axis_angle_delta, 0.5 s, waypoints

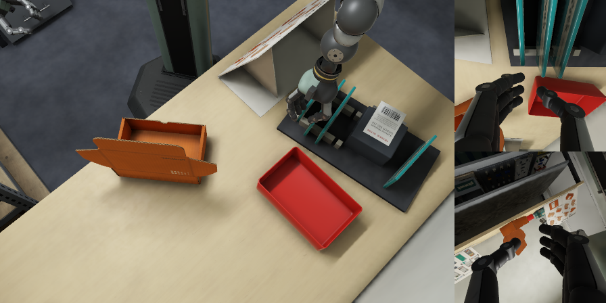R 239 -337 910, 17 95 -25, -87 26 42, 31, tips 0 -25 145, 23 23 147, 0 24 147, -23 24 146. L 377 527 956, 23 -8 -97, 45 89 3, 20, tips 0 20 145, 23 -18 146, 0 -18 146, -23 -19 146. Base. Camera 848 434 1838, -34 -9 -94, -23 97 -1

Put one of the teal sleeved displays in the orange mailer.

right position: 0.0 0.0 0.0; rotation: 0.75 0.67 -0.03 0.1; gripper: 3.2; thumb: 0.0 0.0 0.0; index: 0.0 0.0 0.0; middle: 0.0 0.0 -0.1; ring: 0.0 0.0 0.0
left position: -13.6 4.5 1.2; rotation: -0.59 -0.65 0.48 6.8; gripper: 1.6; thumb: 0.0 -0.1 0.0; index: 0.0 0.1 0.1; middle: 0.0 0.1 0.1; ring: 0.0 0.2 0.1
base: 0.0 0.0 0.0
